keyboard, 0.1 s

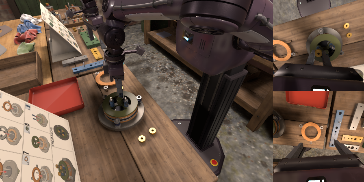R -205 336 746, 0 100 0, -60 1 80, 110. L -84 405 481, 0 100 0, 11 0 -99, 24. Base. Camera 537, -3 66 75, 100 5 0

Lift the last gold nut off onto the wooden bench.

L> a1 r5 x24
